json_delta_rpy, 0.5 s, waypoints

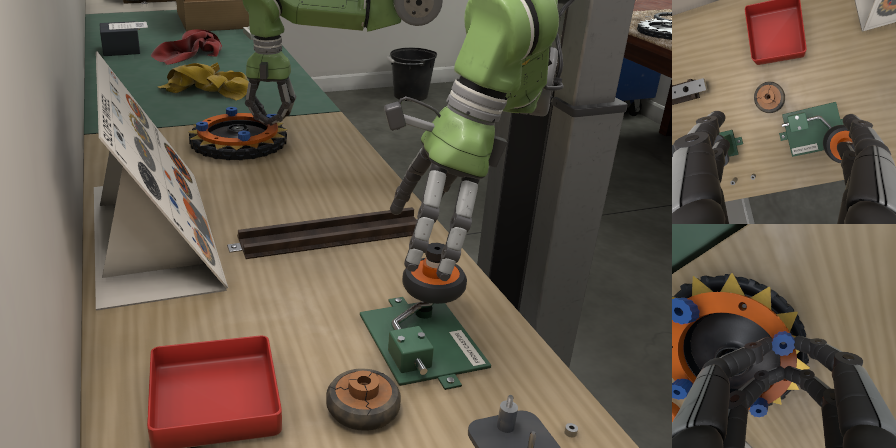R 400 -295 877, -1 1 -100, -91 42 1, 19, tips 18 -18 146, 18 17 146, -18 6 142, -18 -5 142. L 399 528 1030, 32 -1 -95, -26 -96 -8, 126, tips 18 74 147, 18 -74 147, -18 -74 147, -18 74 147. Base. Camera 706 1191 1438, -26 -84 -48, -96 29 1

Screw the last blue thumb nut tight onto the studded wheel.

{"right": {"position": {"x": 9.8, "y": -15.1, "z": -0.5}, "rotation": {"roll": -0.2, "pitch": -0.1, "yaw": -61.5}, "grip": 0.03, "thumb": {"thumb_x": 0.9, "thumb_y": 12.0, "thumb_z": -4.5}, "index": {"index_x": 0.0, "index_y": -17.4, "index_z": -7.0}, "middle": {"middle_x": 0.0, "middle_y": -4.3, "middle_z": -1.9}, "ring": {"ring_x": 0.0, "ring_y": 4.3, "ring_z": -1.9}}, "left": {"position": {"x": 0.1, "y": 0.3, "z": -0.2}}, "base": {"forward": -0.2, "left": -0.2, "turn_left": 0.0}}
